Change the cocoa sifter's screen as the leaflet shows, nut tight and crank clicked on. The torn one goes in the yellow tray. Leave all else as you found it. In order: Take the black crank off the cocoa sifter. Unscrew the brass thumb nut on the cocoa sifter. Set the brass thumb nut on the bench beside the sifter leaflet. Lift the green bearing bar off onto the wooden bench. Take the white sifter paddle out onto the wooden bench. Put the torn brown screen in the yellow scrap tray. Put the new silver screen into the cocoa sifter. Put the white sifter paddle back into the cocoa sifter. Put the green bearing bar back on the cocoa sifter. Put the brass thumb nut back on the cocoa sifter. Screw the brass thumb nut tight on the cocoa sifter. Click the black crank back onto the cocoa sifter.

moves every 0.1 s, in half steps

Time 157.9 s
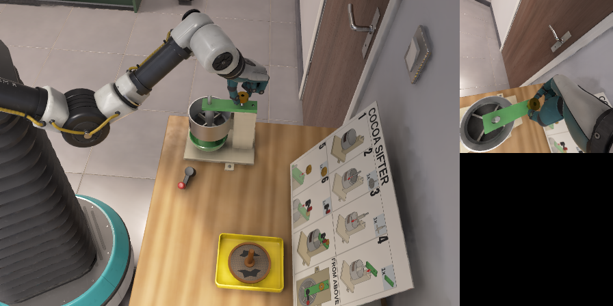C553 R510680429501600497576501565013t515527624i515564625m506544563r490542556l478542551e424666397

R496508500
R496508500
R496508500
R498508500
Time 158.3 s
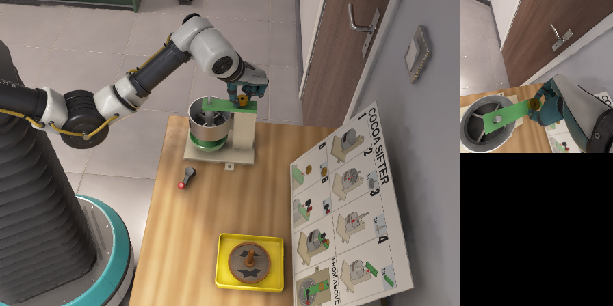C553 R510683429501600497576501565012t515527624i515565625m506544563r490542556l478542551e423667396

hold
hold
R496496500
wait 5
Rt501509498i501490498
R496494500t500502500i500498500
Rt500498500i500502500
